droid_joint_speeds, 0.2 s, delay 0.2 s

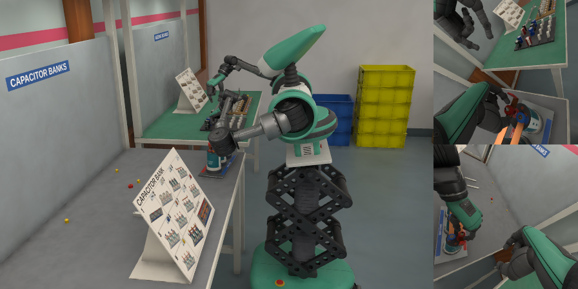R joints 60 81 -26 118 100 -77 -4, 449 -278 282, 1 1 -100, 76 64 2, 17, tips 15 25 124, 15 69 126, 6 44 74, -10 40 66, -21 39 59. L joints 76 9 -71 110 46 -85 45, 399 -155 158, -1 -1 -100, -71 71 0, 10, tips 8 -31 124, 22 -68 125, 7 -44 70, -9 -41 62, -22 -40 56. Torso joints 213. Base. Camera 85 1673 784, 17 -92 -36, -98 -17 -3

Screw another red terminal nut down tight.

[0.00, 0.01, 0.00, 0.00, 0.00, 0.00, -0.01, 0.82, 0.000, 0.000, 0.000, 0.000, 0.000, 0.000, 0.000, 0.000, 0.000, 0.000, 0.000, 0.000, 0.000, 0.000, 0.000, 0.00, 0.00, 0.00, -0.01, 0.00, 0.00, 0.00, 1.00, 0.000, -0.062, -0.012, 0.008, 0.062, -0.017, 0.000, 0.000, 0.000, 0.000, 0.000, 0.000, 0.000, 0.000, 0.000, 0.000, 0.000, 0.000, 0.00]
